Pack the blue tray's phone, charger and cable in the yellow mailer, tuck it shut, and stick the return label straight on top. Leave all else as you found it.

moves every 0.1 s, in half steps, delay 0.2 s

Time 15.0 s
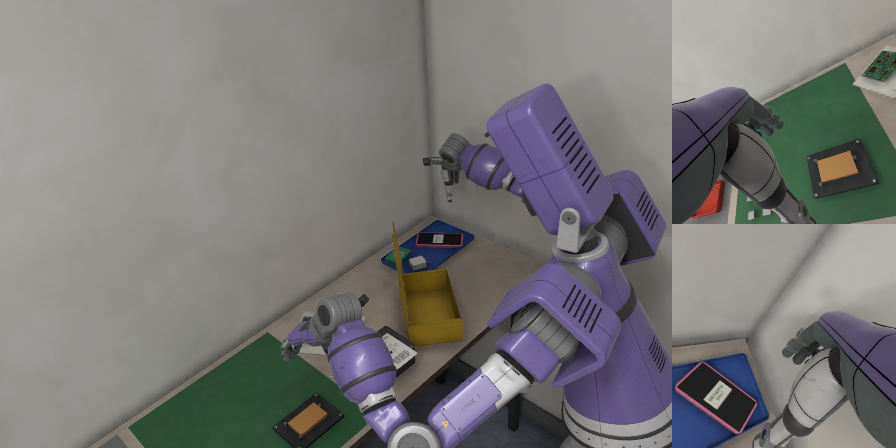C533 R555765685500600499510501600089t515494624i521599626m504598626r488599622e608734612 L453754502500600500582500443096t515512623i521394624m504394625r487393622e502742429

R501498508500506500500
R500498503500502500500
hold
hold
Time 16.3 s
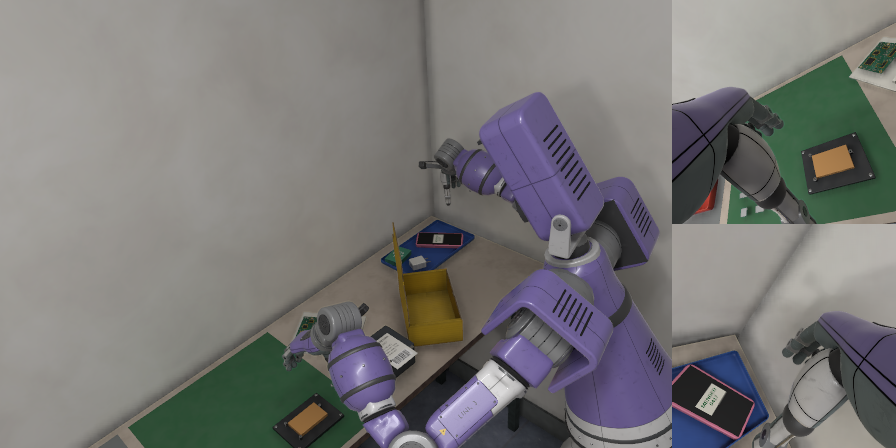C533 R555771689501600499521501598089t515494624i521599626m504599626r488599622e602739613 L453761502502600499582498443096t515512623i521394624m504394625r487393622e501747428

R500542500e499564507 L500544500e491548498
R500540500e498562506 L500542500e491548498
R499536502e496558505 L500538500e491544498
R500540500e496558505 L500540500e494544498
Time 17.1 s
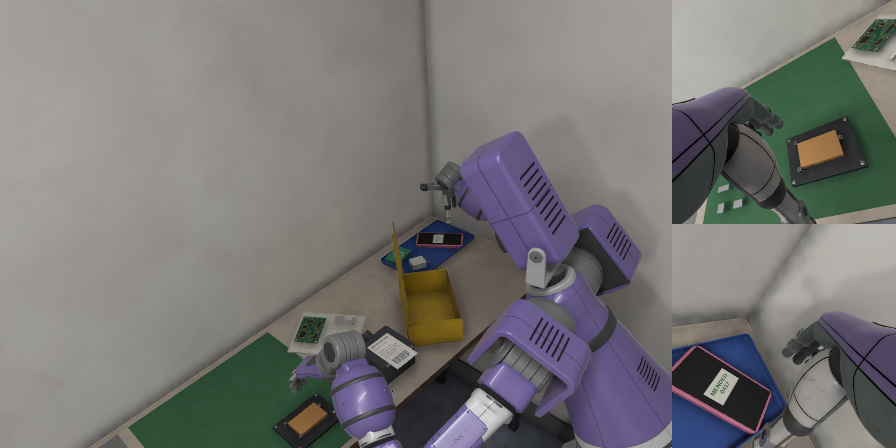C533 R555790689502600499521500598089t515494624i521599626m504598626r488599622e601766615 L453780502502600499582498443096t515512623i521394624m504394625r487393622e498767427

R500536500e494550500 L500536500e496540499
R499538502e492550501 L500538500e497540497
R497538500e492550501 L500538500e497538497
R500536500e492550501 L500536500502500501500e495536496
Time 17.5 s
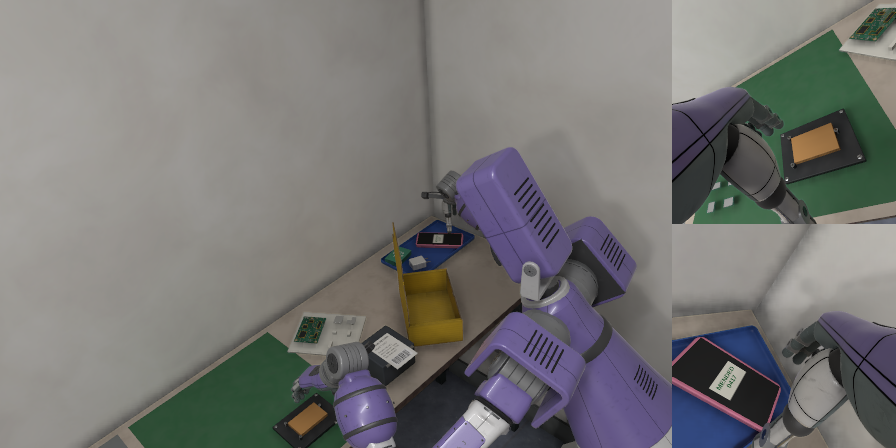C533 R555798689500600499521500598089t515494624i521599626m504598626r488599622e600776615 L453789502501600499582499443096t515512623i521394624m504394625r487393622e497776427

R500528500e490548499 L500528500e494534498
R500516500502500501500e489536498 L500518500e496522499
Re491516498
hold
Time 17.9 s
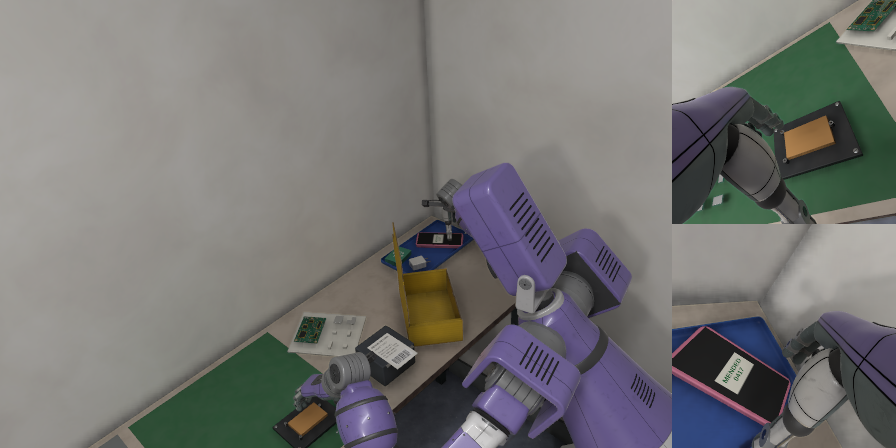C533 R555805689501600499521501598089t515494624i521599626m504598626r488599622e598786615 L453795502500600500582500443096t515512623i521394624m504394625r487393622e496783426

L500502500
hold
hold
R492506506
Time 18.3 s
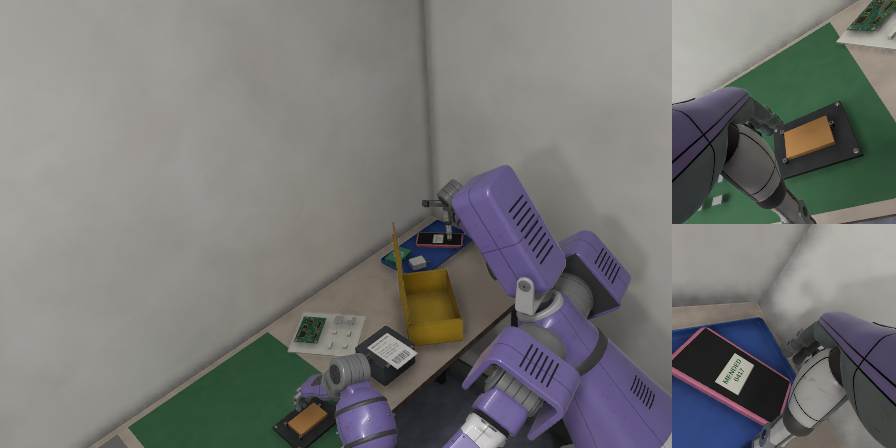C533 R555805689500600500521500598089t515494624i521599626m504598626r488599622e597788615 L453795502500600500582500443096t515512623i521394624m504394625r487393622e496784426

R484510512
R472518520
R466526526
R466534526
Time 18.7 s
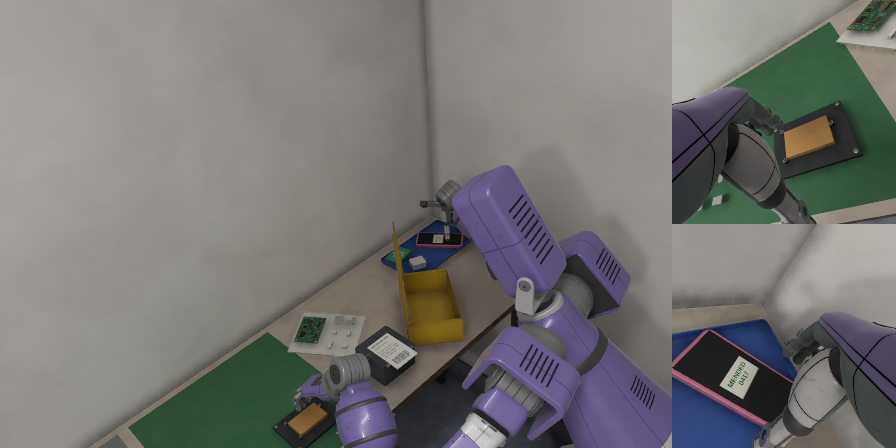C533 R553806690500600500521500598089t515494624i521599626m504599626r488599622e596788615 L453795502500600500582500443096t515512623i521394624m504394625r487393622e496784426

R470538522
R481540515
R491538508
R497534503 L500500500
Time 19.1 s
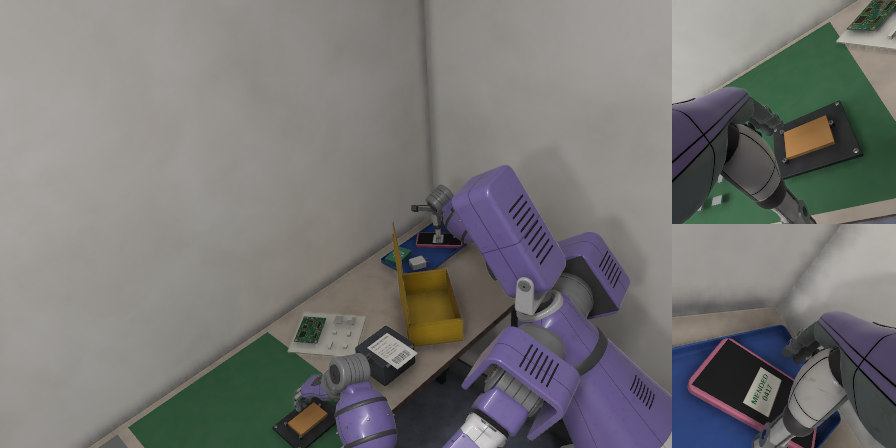C533 R547813695500600499521501598089t515494624i521599626m504599626r488599622e589784615 L453796502500600500582500443096t515512623i521394624m504394625r487393622e496784426

R500526500
R500518500
R500512500
hold
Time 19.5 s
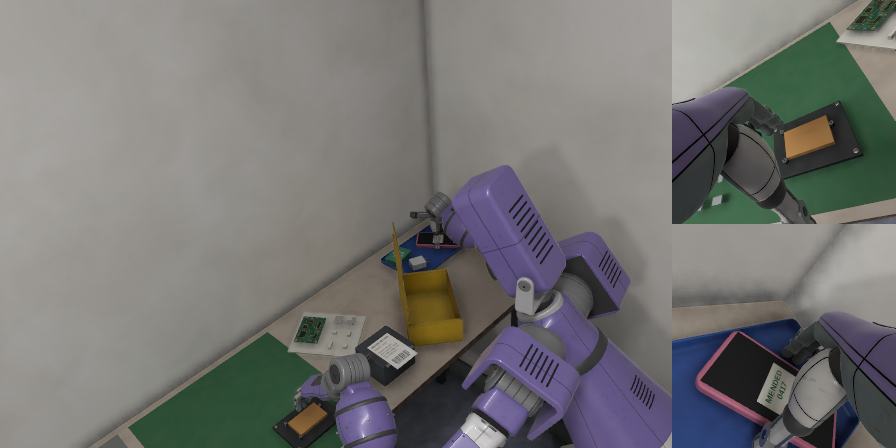C533 R546819696500600500521500598089t515494624i521599626m504599626r488599622e587786614 L453795502500600500582500443096t515512623i521394624m504394625r487393622e496784427

hold
Rt500503500i500498500m500498500r500498500
Rt500505500i500496500m500496500r500496500
Rt500505500m500495500r500496500
R501504498t500505500i500497500r500496500
Rt500505500i500497500m500495500r500496500
Rt500505500i500497500m500495500r500496500
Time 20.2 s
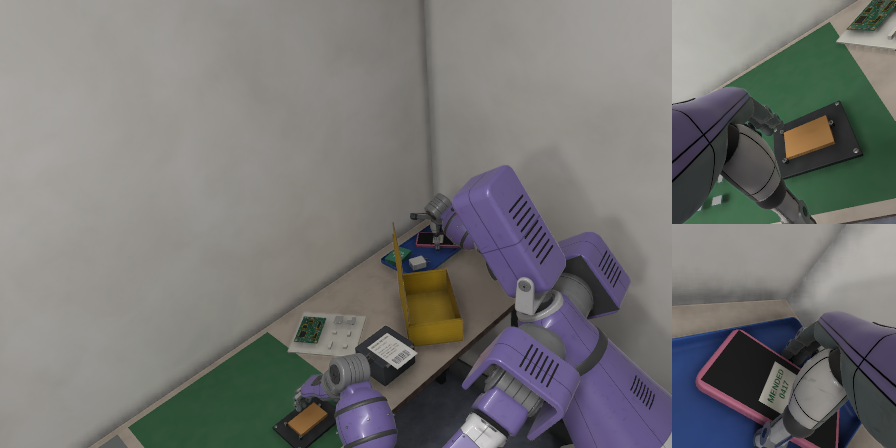C533 R546820696500600501521499598082t515499624i521595626m504597625r488596622e587786614 L453796502500600500582500443096t515512623i521394624m504394625r487393622e496784427

Rt500505500i500497500m500495500r500496500
Rt499500500i500501499m500495500r500496500
Rm500495500r500501500
Ri500502500m500494501r500501500
Rt500502500i500498500m500500501
Rt500513501i500491501m500497501r500499500
Rt501524499i500485500m500494499r500497500
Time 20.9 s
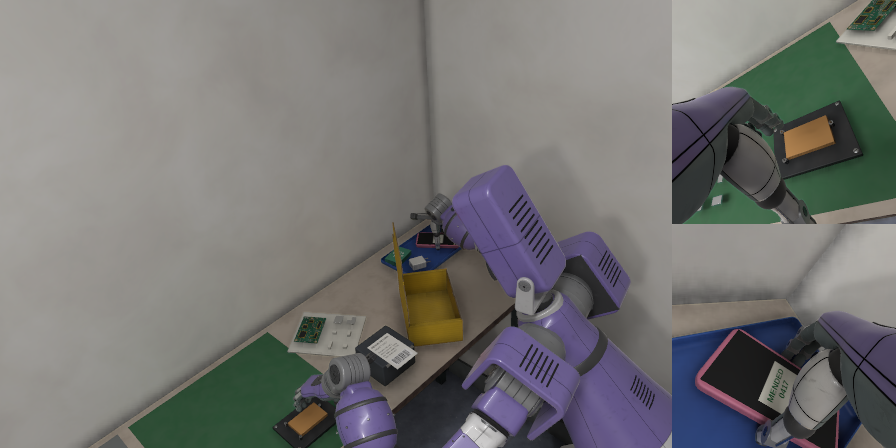C533 R546820696500600501521499598077t515502624i521594625m504592625r488592622e588786614 L453796502500600500582500443096t515512623i521394624m504394625r487393622e496784427

Rt502532497i499482500m500490499r500496500
Rr500496500
Ri499482500m500490500r500496500
hold
Rr500495500
R500504500498502499500
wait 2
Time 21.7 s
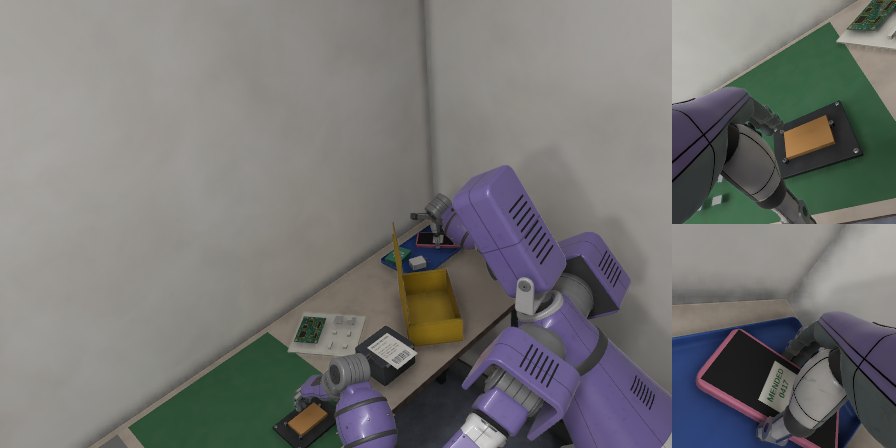C533 R546820696500600500521500598072t515505625i521591625m504591625r488592622e588786614 L453796502500600500582500443096t515512623i521394624m504394625r487393622e496784427

R500498500
R500490500
R500470500
R500448497502498501500
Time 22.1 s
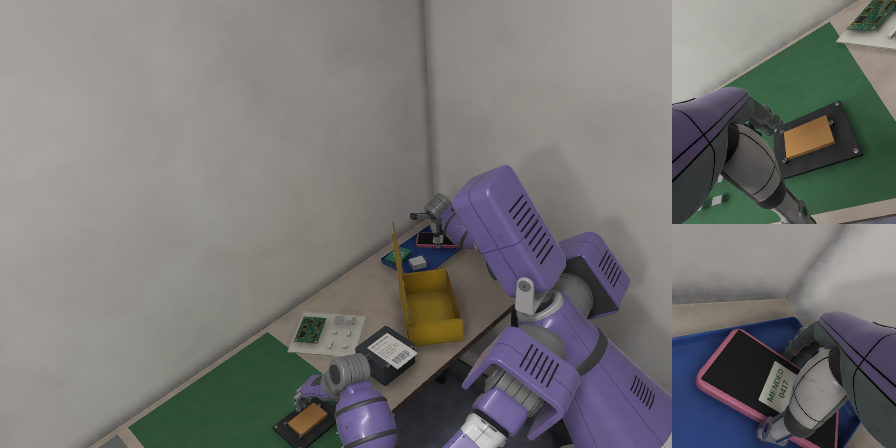C533 R546820696501600500521500598072t515505625i521591625m504591625r487591622e587786614 L453796502500600500582500443096t515512623i521394624m504394625r487393622e496784427

R498432490502494501500
R496426483499488502500t500531496
R494430473499480502500
R492442464499472502500
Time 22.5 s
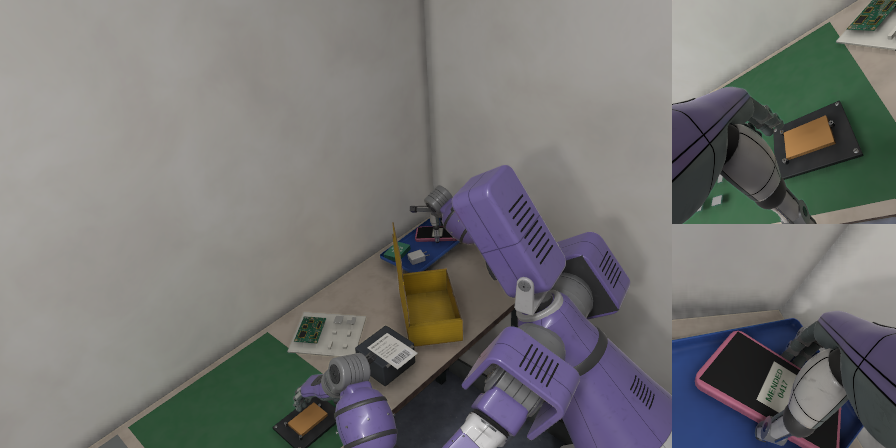C533 R546810695501600501519499598072t516504625i521591625m504591625r487591621e588784615 L453796502500600500582500443096t515512623i521394624m504394625r487393622e496784427

R490456454498466499500
R490462448498462499500t499531496m501490499
R489472443497460500500
R489478440499460502500
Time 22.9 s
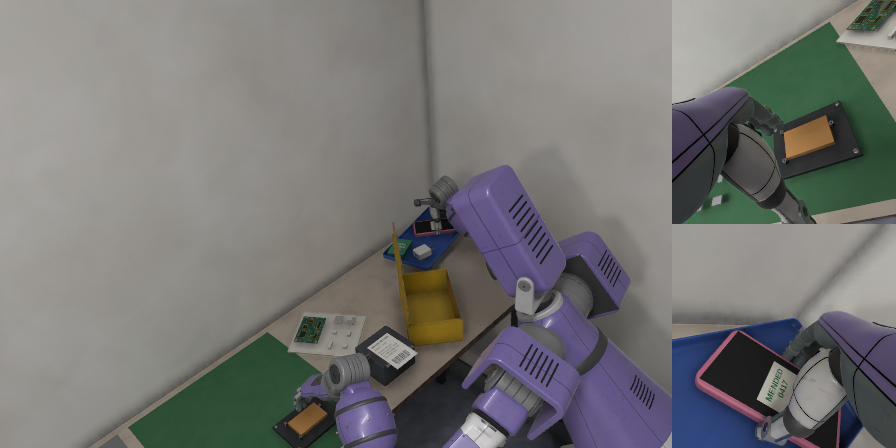C533 R544799687501600501498499600072t516505625i520591625m504591625r487591621e591785615 L453796502500600500582500443096t515512623i521394624m504394625r487393622e496784427

R488486438499462502500e531520495
R486492434497462500500
R486496431497462500500
R486498429496460502500
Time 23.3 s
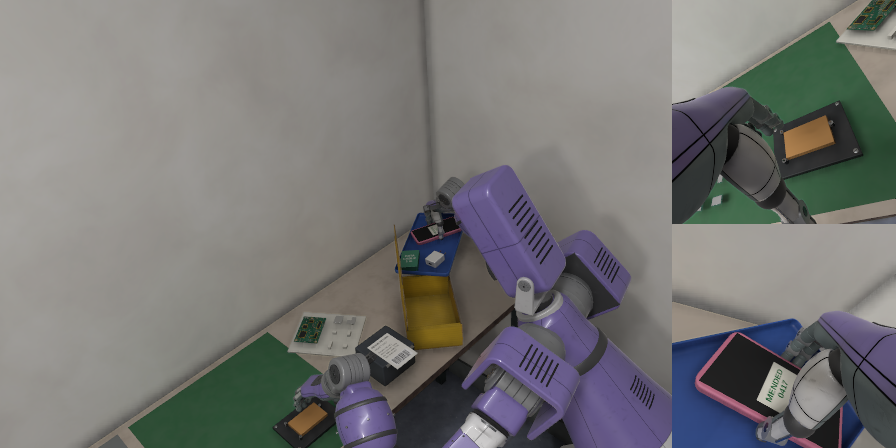C533 R542795675501600502471499596072t516504625i521591626m504591625r487591621e597790614 L453796502500600500582500443096t515512623i521394624m504394625r487393622e496784427

R486500431496460502500t498531496i500482499
R487498433497462500500
R486498431497462500500
R486500429497462500500
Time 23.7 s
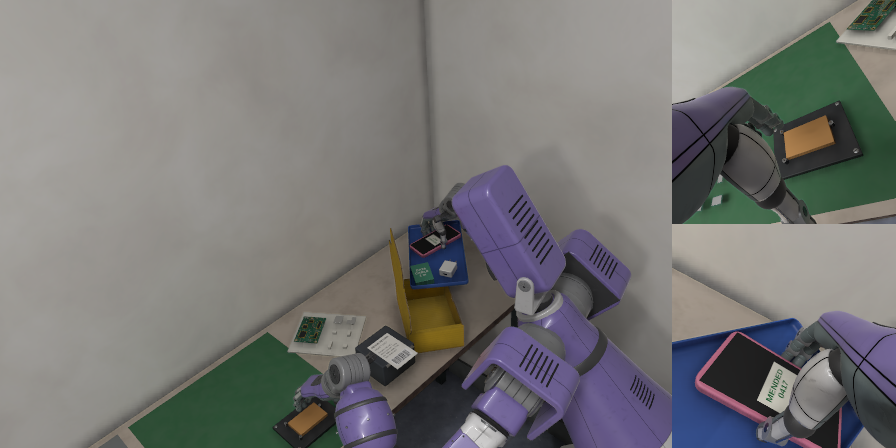C533 R539795660500600501445499584072t515504625i521590625m504591625r487591621e602794612 L453796502500600500582500443096t515512623i521394624m504394625r487393622e496784427

R486500429497460500500
R486498431497462500500
R487498433497462500500t501531497i500484500e517498502
R486498431497462500500e524492506
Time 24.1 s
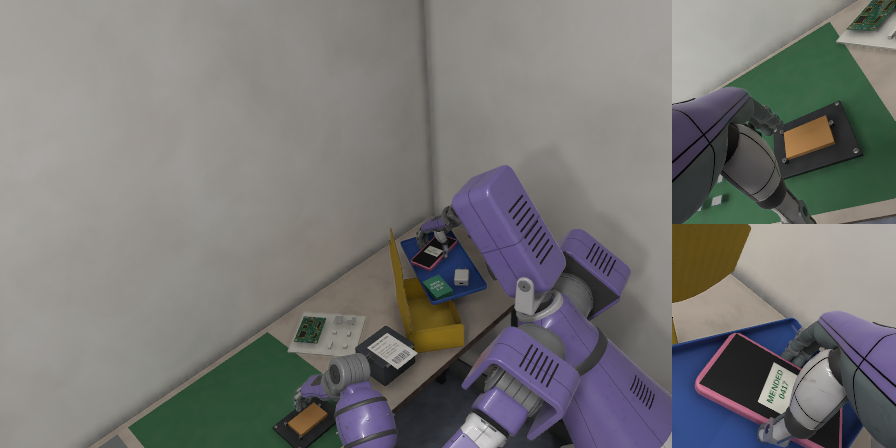C533 R536796646500600501424499566072t514504624i521590625m504591625r487591621e604798610 L453796502500600500582500443096t515512623i521394624m504394625r487393622e496784427

R487498433498462499500e528484511
R486498431498462499500e519488509
R486498431497462500500
R486498431496462499500t502531496m500491499
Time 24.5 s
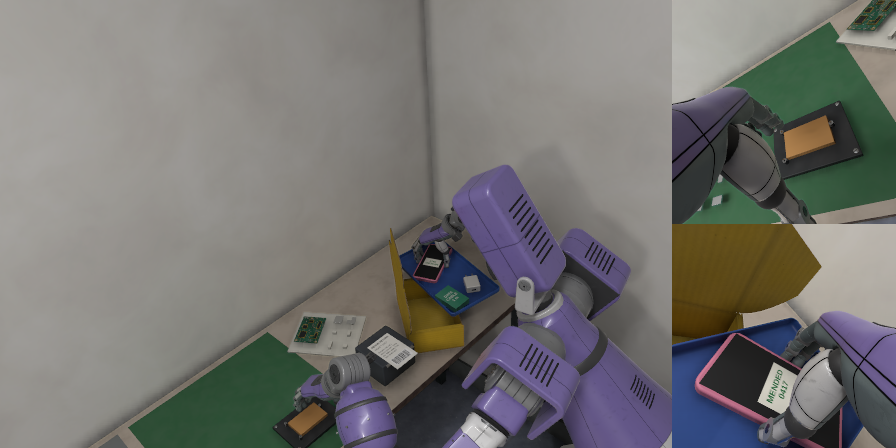C533 R533796632500600501410500543072t514504625i521590626m504591625r488591621e609797610 L453796502500600500582500443096t515512623i521394624m504394625r487393622e496784426

R486498431497460500500e492500501
R486498431498460499500e501488508
R488498438498466499500e501488508
R490498448498472499500
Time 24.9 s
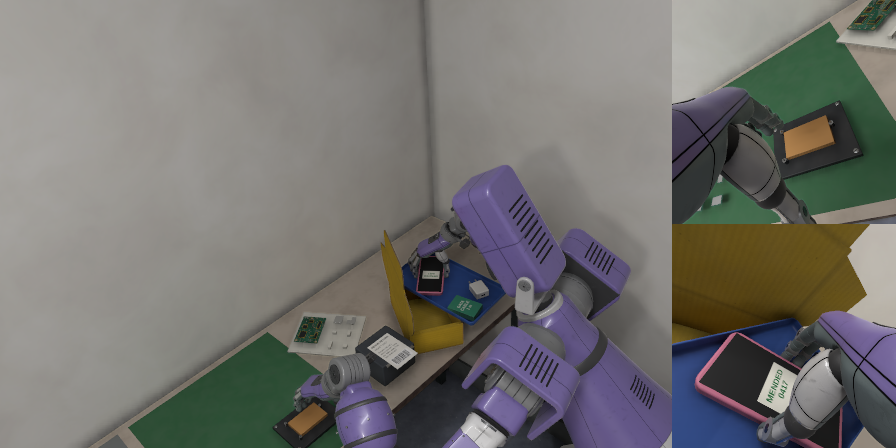C533 R530796618500600501401500516072t515504624i521590626m504591625r488591621e609797611 L453796502500600500582500443096t515512623i521394624m504394625r487393622e496784426

R493498462498480499500
R496496475498486499500
R498498487
R498498496
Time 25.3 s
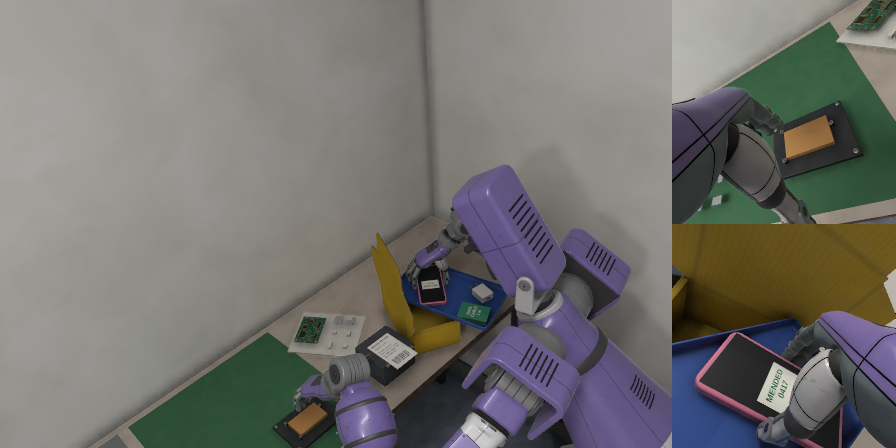C533 R529796608500600501400500498072t515504624i521590626m504591625r488591621e608796611 L453796502500600500582500443096t515512623i521394624m504394625r487393622e496784426

R500498500497500500500
hold
R500498500498500499500
R502496501
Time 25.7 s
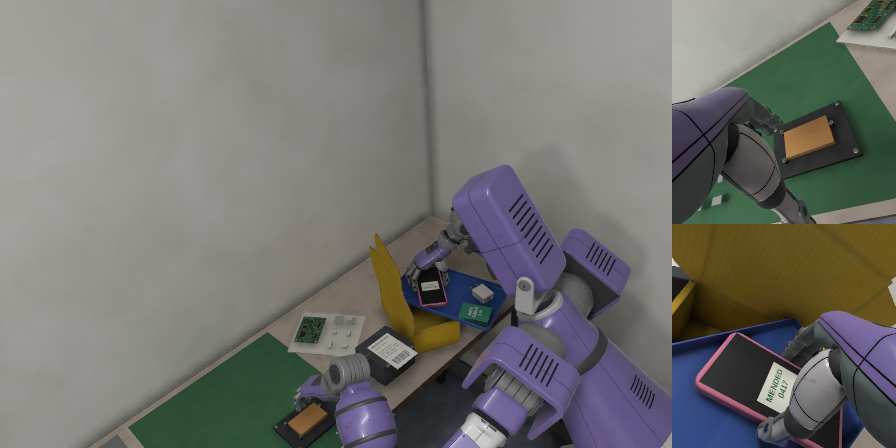C533 R528796607500600500400500496072t515504624i521590626m504591625r488591621e608796611 L453796502500600500582500443096t515512623i521394624m504394625r487393622e496784426

R505496507
R510494516498504499500
R520494531498506499500
R528492544500508497500
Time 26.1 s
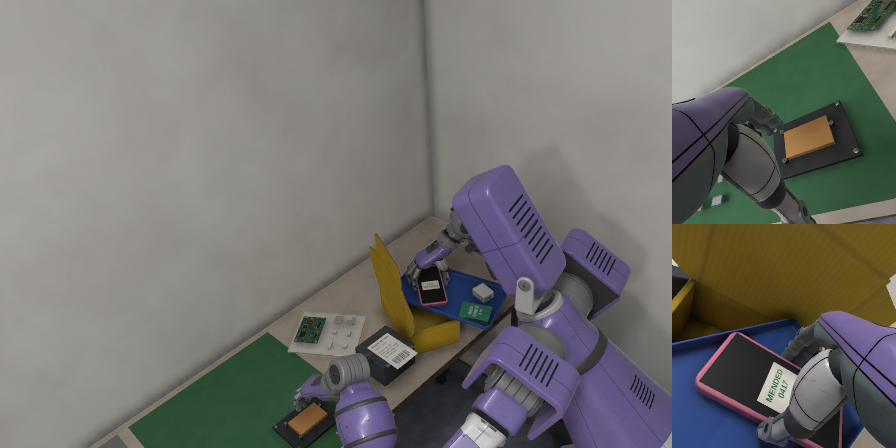C533 R529796608500600500400500496072t515504624i521590626m504591625r488591621e608796611 L453796502500600500582500443096t515512623i521394624m504394625r487393622e496784426

R538490557501512498500
R541490565500514500500
R541490568498518499500
R539492571500522497500
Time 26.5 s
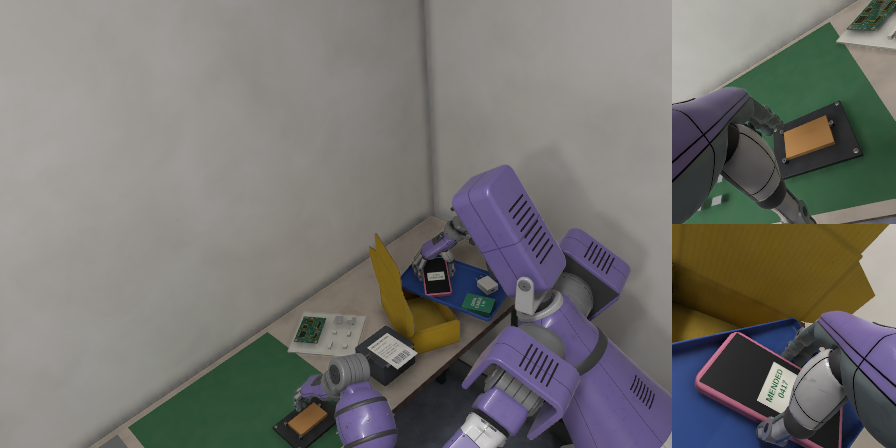C533 R535794618500600500400500503072t515504624i521590626m504591625r488591621e614794612 L453796502500600500582500443096t515512623i521394624m504394625r487393622e496784426

R533494569500526497500
R527494569501530498500
R523496571500536500500
R522496572500540500500e506496502
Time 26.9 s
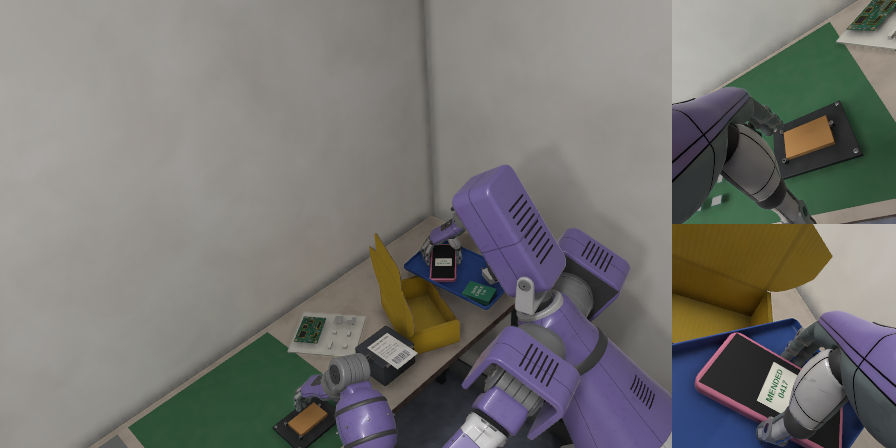C533 R542794632500600500402501519072t515504624i521590626m504591625r488591621e621791613 L453796502500600500582500443096t515512623i521394624m504394625r487393622e496784426

R520498571500540497500
R520496574500540497500
R520496574501540498500
R520498571500540500500
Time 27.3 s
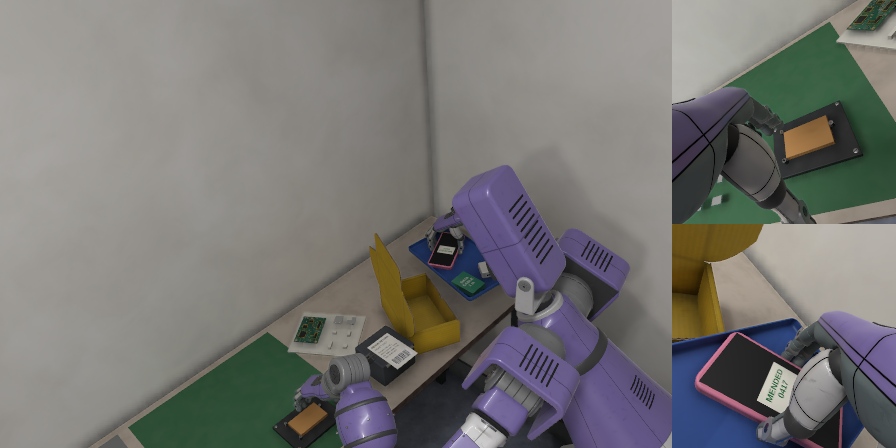C533 R546793647501600500411501545072t515504624i521590626m504591625r488591621e622790614 L453796502500600500582500443096t515512623i521394624m504394625r487393622e496784426

R519498570500540500500
R517498571500540500500
R516498570500540500500
R514498566500540500500
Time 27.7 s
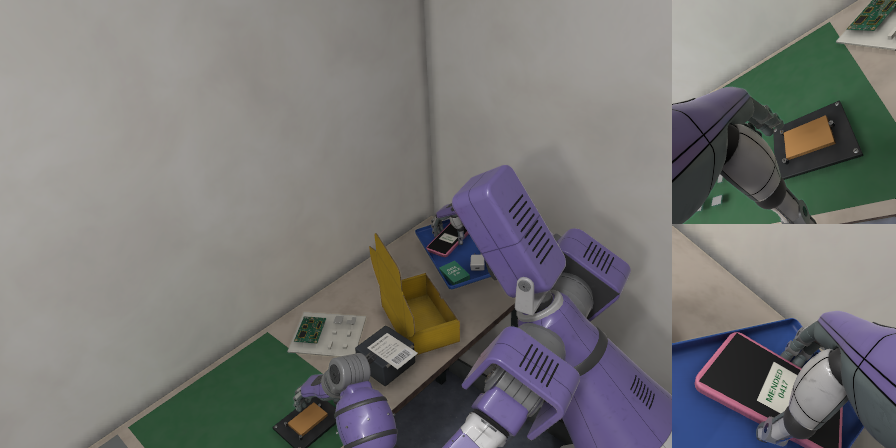C533 R550794662501600500427501568072t515504624i521590626m504591625r488591621e622787615 L453796502500600500582500443096t515512623i521394624m504394625r487393622e496784426

R506500556501538498500
R502502552501540498500
R494506546500540500500
R491506540500540500500
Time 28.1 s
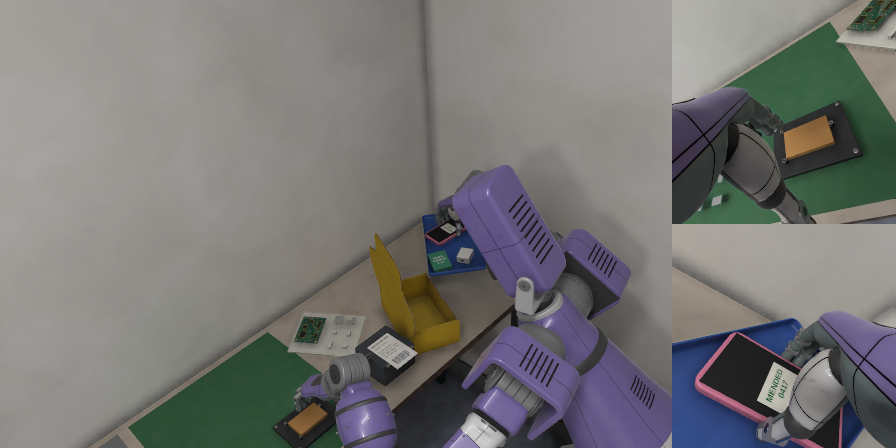C533 R553794675501600500449500586072t515504624i521590626m504591625r488591621e618785617 L453796502500600500582500443096t515512623i521394624m504394625r487393622e496784427

R490510536500538500500
R488514535500540500500
R488520535500538500500
R487522533500538500500
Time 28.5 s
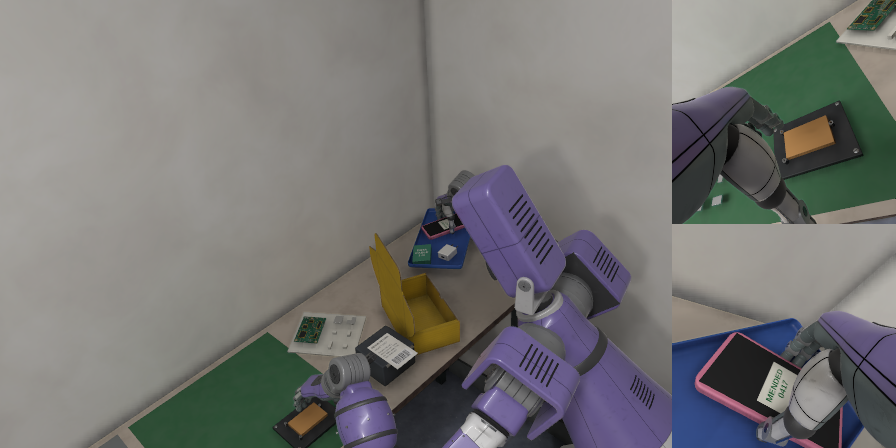C533 R551796684501600500475500597072t515504624i521590626m504591625r488591621e610783618 L453796502500600500582500443096t515512623i521394624m504394625r487393622e496784427

R485526532500540500500
R485528529500540500500
R488532526500536500500
R489536525502532501500
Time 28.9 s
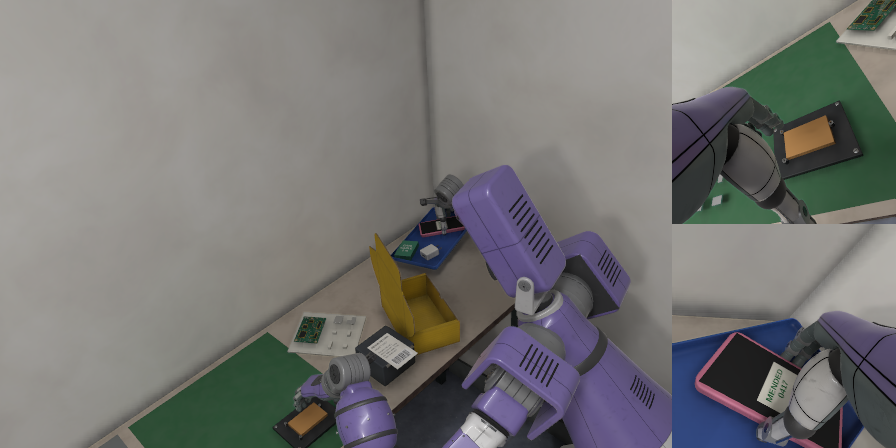C533 R549801690501600500500500600072t515504624i521590626m504591625r488591621e600782618 L453796502500600500582500443096t515512623i521394624m504394625r487393622e496784427

R491540519502524501500
R494542513500518500500
R496546507499510502500
R497542503
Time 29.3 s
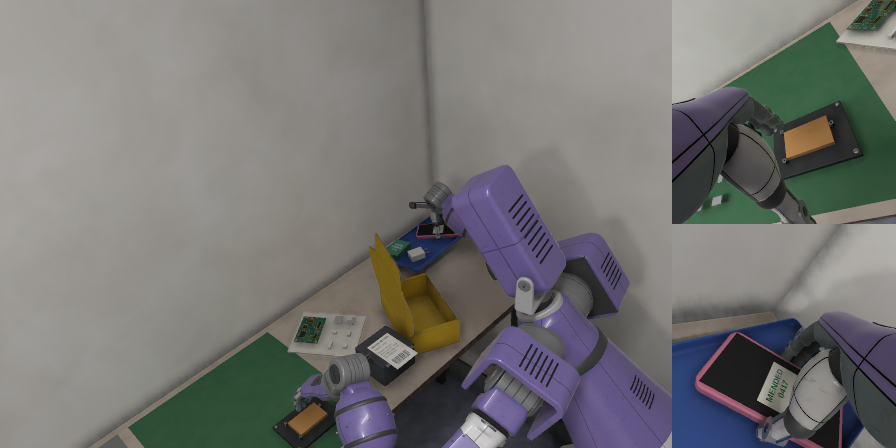C533 R546810695502600500524500597072t515504624i521591626m504591625r488591621e591780617 L453796502500600500582500443096t515512623i521394624m504394625r487393622e496784427

R500534500t499531497r501495501
R501526498
R501516498
R500510500500496500500r500496500
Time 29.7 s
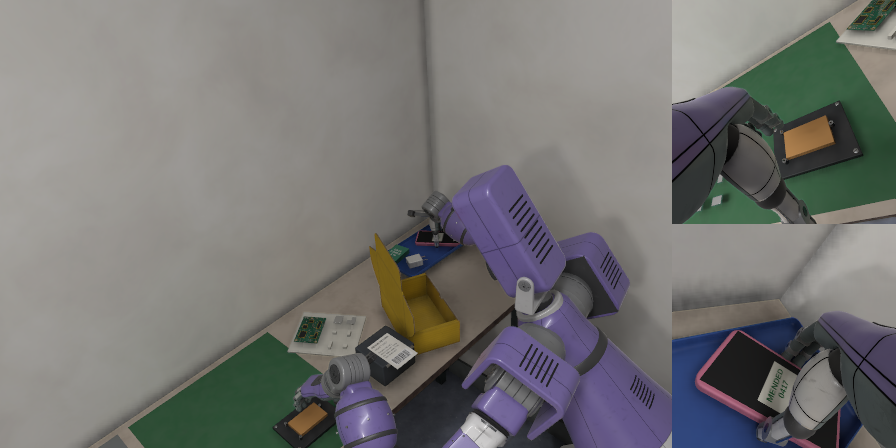C533 R546818696501600500527500596072t515504624i521590626m504591625r488591622e588782616 L453796502500600500582500443096t515512623i521394624m504394625r487393622e496784427

R500504500500492500500
R501504498500488500500
R500504500500484500500
R500504500500482500500
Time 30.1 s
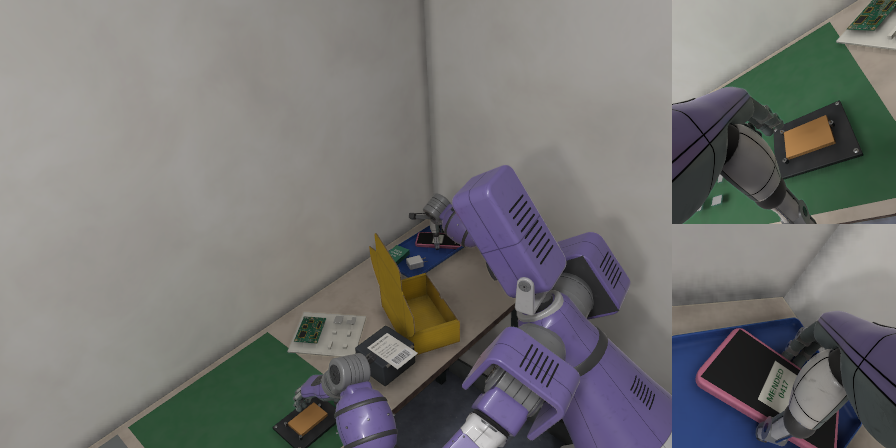C533 R546820696501600500524500597072t516504625i521591626m504591625r487590622e589783615 L453796502500600500582500443096t515512623i521394624m504394625r487393622e496784426

R498504499498482499500
R500504500498484499500t495531496
R500504500498486499500
R500504500500490500500
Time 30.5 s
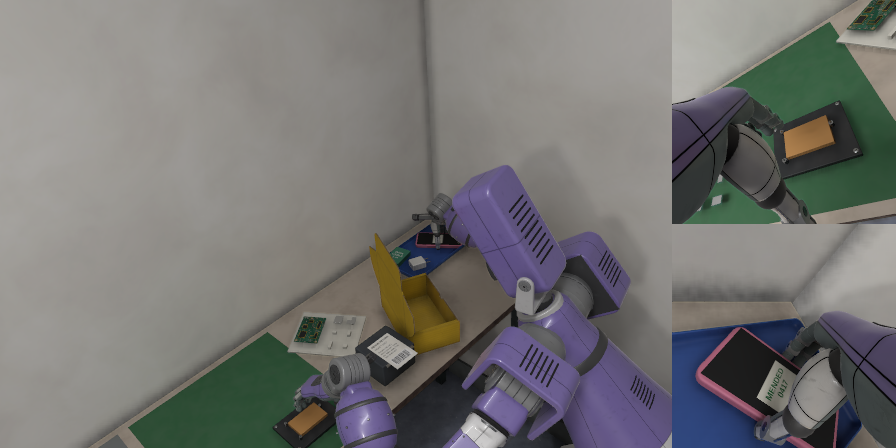C533 R546820696501600500513500599071t518505625i520591625m504591625r487590622e592785616 L453796502500600500582500443096t515512623i521394624m504394625r487393622e496784426

hold
Rt494530496
hold
hold
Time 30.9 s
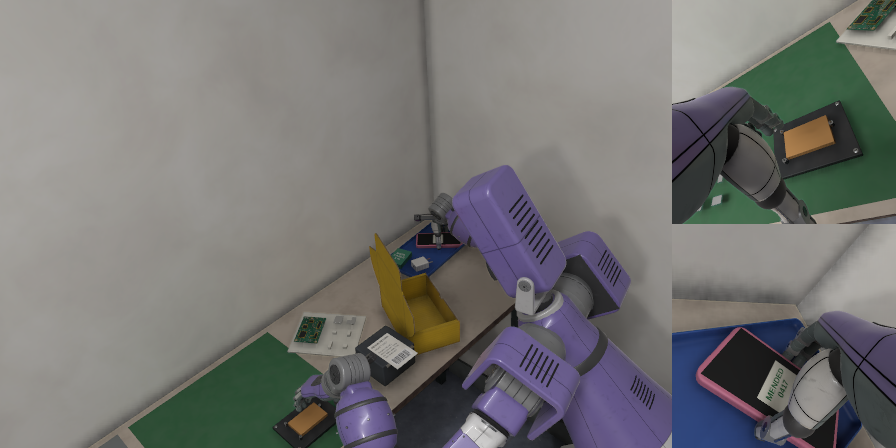C533 R546820696500600500509500600071t517505625i520591625m504591625r487590622e594785616 L453796502500600500582500443096t515512623i521394624m504394625r487393622e496784426

hold
R501506498t496519499i500489500m501494500r501498500
Rt499503500i500498500m500499500r500499500
Rt500499500i500501500m500501500r500501500
Rt500499500i500501500m500502500r500502500
Rt500499500i500502500m500502500r500503500
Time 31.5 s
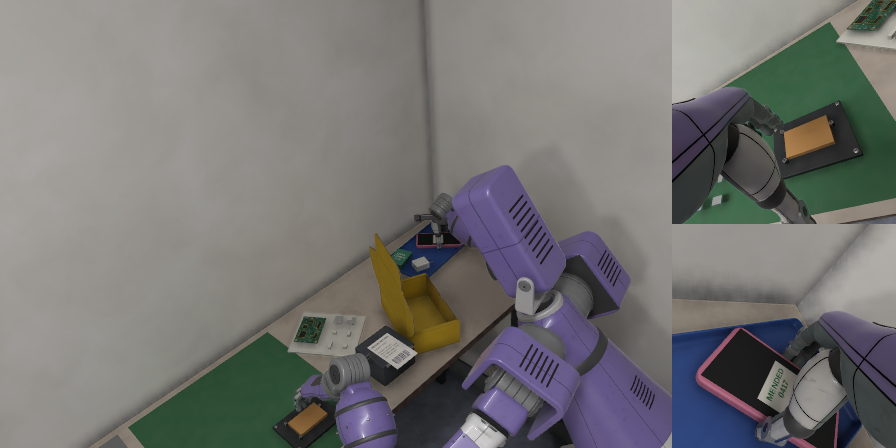C533 R546820696500600501509499600073t517503624i520592625m504591625r487591622e594785616 L453796502500600500582500443096t515512623i521394624m504394625r487393622e496784427

Rt499498500i500502500m500503500r500503500
Rt499491500i500508500m500508500r500507500
Rt498486498i500511499m500515500r500512500
Rt498483496m500516500r500511500
Rt499492498i501505499m501515499
Rt500498500r500503499
